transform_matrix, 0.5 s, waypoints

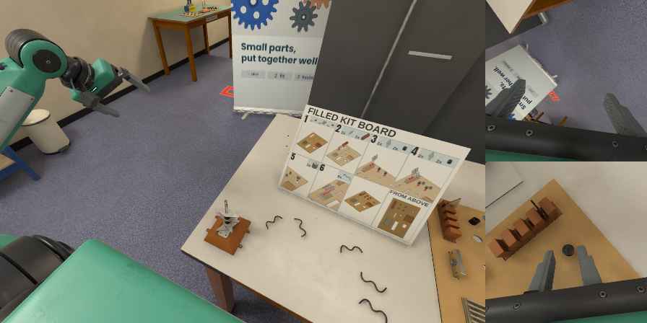R 734 -491 843, 26 42 -87, 85 -53 0, 32. L 490 549 1096, 65 -6 -76, -53 67 -51, 110. Base. Camera 129 34 1384, 65 30 -70, 42 -91 0
right matrix: 0.465 0.847 0.256 0.734 0.738 -0.531 0.416 -0.491 0.488 -0.005 -0.873 0.843; gripper: 0.032
left matrix: -0.541 -0.535 0.649 0.490 -0.738 0.672 -0.061 0.549 -0.404 -0.511 -0.758 1.096; gripper: 0.110
base: 0.000 0.000 0.000

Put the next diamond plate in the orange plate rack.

right matrix: 0.383 0.890 0.247 0.720 0.783 -0.455 0.424 -0.477 0.490 0.031 -0.871 0.942
left matrix: -0.541 -0.535 0.649 0.490 -0.738 0.672 -0.061 0.549 -0.403 -0.512 -0.758 1.096
